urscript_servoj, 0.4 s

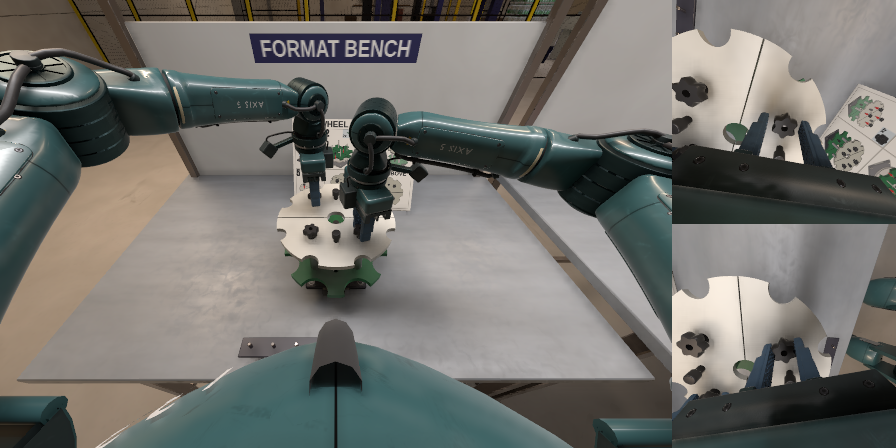R joints 90 24 -85 101 -89 95 150, 430 -53 209, 0 0 -100, -96 -29 0, 29. L joints 105 12 -111 68 -69 80 151, 545 51 209, 0 0 -100, 99 16 0, 42. Torso joints 412. Base. Head 0 45. Camera 111 0 543, 71 0 -71, 0 -100 0
servoj([1.5784, 0.4266, -1.4862, 1.7623, -1.5506, 1.6553, 2.6106]) # right
rq_move(189) # right
servoj([1.8406, 0.2066, -1.9310, 1.1954, -1.2074, 1.3963, 2.6375]) # left
rq_move(157) # left
set_torso([0.412])
set_base([0.000, 0.000, 0.0000])
set_head([-0.0005, 0.7846])

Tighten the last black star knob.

servoj([1.5784, 0.4276, -1.4862, 1.7660, -1.5502, 1.6552, 2.6168]) # right
rq_move(255) # right
servoj([1.8402, 0.2073, -1.9310, 1.1970, -1.2089, 1.3958, 2.6396]) # left
set_base([0.000, 0.000, 0.0003])
set_head([-0.0006, 0.7822])
